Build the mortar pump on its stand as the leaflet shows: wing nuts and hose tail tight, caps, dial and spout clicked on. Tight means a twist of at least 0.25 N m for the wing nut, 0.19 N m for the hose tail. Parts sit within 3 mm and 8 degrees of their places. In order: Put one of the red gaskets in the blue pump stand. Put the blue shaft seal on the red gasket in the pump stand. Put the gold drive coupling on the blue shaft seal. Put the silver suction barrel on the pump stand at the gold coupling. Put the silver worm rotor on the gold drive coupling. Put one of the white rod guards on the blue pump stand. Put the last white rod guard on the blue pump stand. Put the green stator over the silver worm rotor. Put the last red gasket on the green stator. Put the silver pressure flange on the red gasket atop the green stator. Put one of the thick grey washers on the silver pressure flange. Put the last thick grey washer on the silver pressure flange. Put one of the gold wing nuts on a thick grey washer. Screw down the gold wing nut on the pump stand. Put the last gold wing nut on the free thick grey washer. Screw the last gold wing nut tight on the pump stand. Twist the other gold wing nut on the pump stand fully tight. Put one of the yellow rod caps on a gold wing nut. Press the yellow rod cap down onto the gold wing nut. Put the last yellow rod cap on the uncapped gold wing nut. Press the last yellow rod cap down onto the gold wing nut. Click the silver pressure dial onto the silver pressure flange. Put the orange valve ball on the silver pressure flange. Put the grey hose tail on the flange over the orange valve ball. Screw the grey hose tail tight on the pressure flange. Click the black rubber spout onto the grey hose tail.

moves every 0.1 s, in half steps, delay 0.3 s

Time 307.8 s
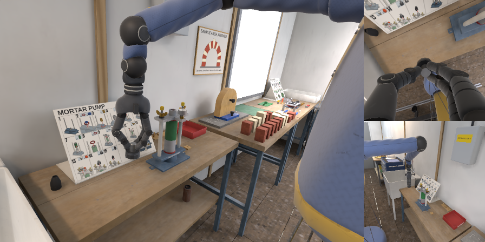C519 R463576414499600501591501541011t500482676i515515678m485516678e538441472

R540416580499470497500e580436525
R548436594499464497500
R549450599501462498500
R552458603501460498500
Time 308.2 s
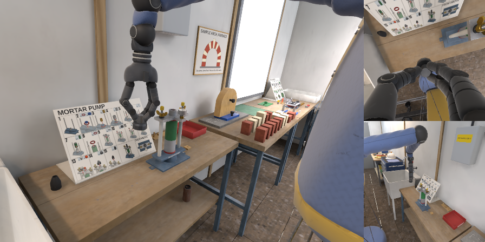C519 R469553424499600500585501553011t500482676i515515678m485516678e551425476

R551462605501460498500e589478525
R554462607500460500500e589478521
R553464606502460501500e583480515
R554468607503460499500e578484512
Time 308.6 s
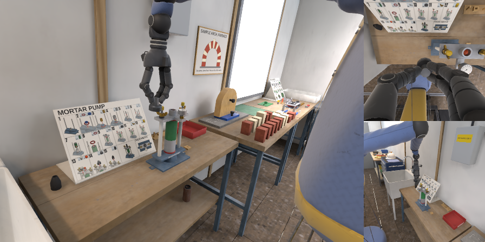C519 R480543447500600500566501575011t500482676i515515678m485516678e571416482

R546494588501466498500e555502513
R532532564501474498500e531522515
R518556538503486499500e508532514
R506552513503494499500e497542514
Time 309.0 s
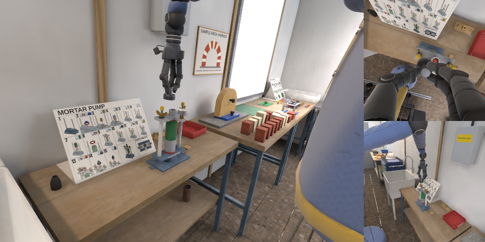C519 R492537470499600500541501591011t500482676i515515678m485516678e590411486

R500532500e498544515
R501520494e501542514
R500508496e506528510
R500502496
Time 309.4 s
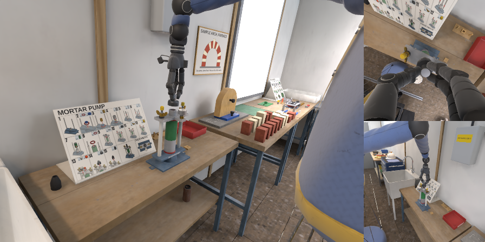C519 R495547477500600500532500595011t500482676i515515678m485516678e594416489

hold
hold
hold
hold
